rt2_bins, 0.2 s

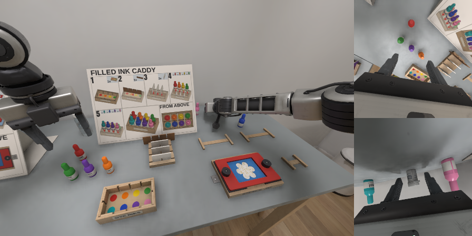R 704 -259 31, 82 -8 -56, 9 100 0, 58. L 389 243 167, 6 1 -100, 49 -87 2, 74. Base. Head -6 35. Camera 127 -9 395, 81 -8 -58, -10 -100 0

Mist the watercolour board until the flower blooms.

0 110 128 139 132 133 125 122 154 145 122 136 96 115 84 128 128 128 128 128
